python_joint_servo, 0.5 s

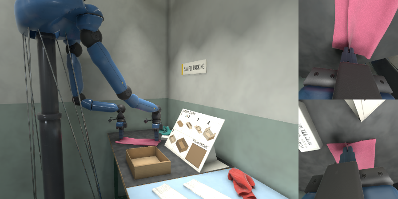R joints -9 28 42 0 -70 56, 566 -142 33, 1 0 -100, -73 -68 0, 2. L joints -27 -3 85 0 -82 -20, 372 65 32, 0 0 -100, -73 -68 0, 2. Torso joints 837. Base. Camera -213 -1199 462, 56 83 -10, 83 -56 -1
right.servo_j([-0.154, 0.492, 0.735, -0.006, -1.222, 0.973])
right.gripper.move(0.002)
left.servo_j([-0.474, -0.049, 1.479, 0.003, -1.428, -0.343])
left.gripper.move(0.002)
torso.move(0.837)
base.move(0.000, 0.000, 0.000)

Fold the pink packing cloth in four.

right.servo_j([-0.167, 0.567, 0.584, -0.007, -1.148, 0.987])
right.gripper.move(0.017)
left.servo_j([-0.459, -0.040, 1.452, 0.004, -1.410, -0.357])
left.gripper.move(0.012)
